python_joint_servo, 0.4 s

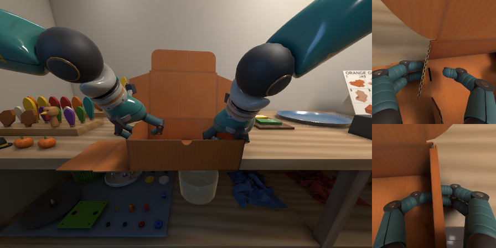R joints 110 47 -115 112 -133 55 19, 541 -106 914, 62 2 -78, 3 -100 0, 5, tips 0 -9 127, 12 13 130, -12 13 130. L joints 84 60 -80 114 -133 57 -8, 546 114 939, 61 -22 -76, -16 -98 15, 34, tips 0 24 129, 12 -25 130, -12 -29 133. Torso joints 479. Base. Head 0 17. Camera 200 0 1078, 96 0 -29, 0 -100 0
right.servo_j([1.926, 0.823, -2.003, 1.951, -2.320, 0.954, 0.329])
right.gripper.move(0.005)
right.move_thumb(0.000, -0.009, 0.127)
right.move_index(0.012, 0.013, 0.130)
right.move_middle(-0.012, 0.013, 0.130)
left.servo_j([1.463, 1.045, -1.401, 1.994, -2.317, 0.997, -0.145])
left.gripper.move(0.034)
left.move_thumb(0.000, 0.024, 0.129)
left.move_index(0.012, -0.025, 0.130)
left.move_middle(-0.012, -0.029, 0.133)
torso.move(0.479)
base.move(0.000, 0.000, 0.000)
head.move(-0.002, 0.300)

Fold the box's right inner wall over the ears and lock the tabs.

right.servo_j([1.888, 0.819, -2.011, 1.956, -2.415, 0.971, 0.384])
right.gripper.move(0.000)
right.move_thumb(0.000, -0.004, 0.125)
right.move_index(0.012, 0.008, 0.127)
right.move_middle(-0.012, 0.006, 0.126)
left.servo_j([1.458, 1.089, -1.364, 1.971, -2.102, 0.848, -0.264])
left.gripper.move(0.041)
left.move_thumb(0.000, 0.030, 0.129)
left.move_index(0.012, -0.029, 0.131)
left.move_middle(-0.012, -0.028, 0.130)
torso.move(0.478)
head.move(0.001, 0.301)
